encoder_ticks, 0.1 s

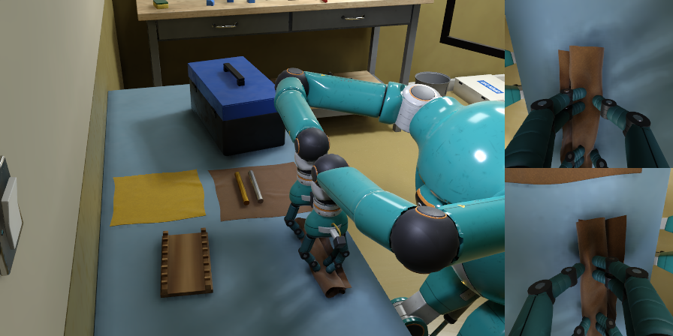R joints 120 53 -77 116 96 -87 -91, 430 -52 31, 0 0 -100, -100 0 0, 10, tips 0 -15 146, 12 13 146, -12 12 146. L joints 128 56 -88 118 -80 79 88, 427 65 30, 0 0 -100, 100 0 0, 9, tips 0 14 145, 12 -12 146, -12 -13 146. Torso joints 338. Base. Camera 736 892 788, -16 -85 -51, -98 19 0
3410,2649,1172,3364,3145,1059,1013,10,0,-15,146,12,13,146,-12,12,146,3506,2688,1047,3389,1139,2943,3050,9,0,14,145,12,-12,146,-12,-13,146,338,0,0,2048

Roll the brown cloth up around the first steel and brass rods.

3415,2653,1169,3392,3147,1063,1038,12,0,-15,146,12,15,147,-12,14,147,3507,2692,1048,3418,1137,2940,3074,12,0,14,146,12,-15,147,-12,-15,147,337,0,0,2048
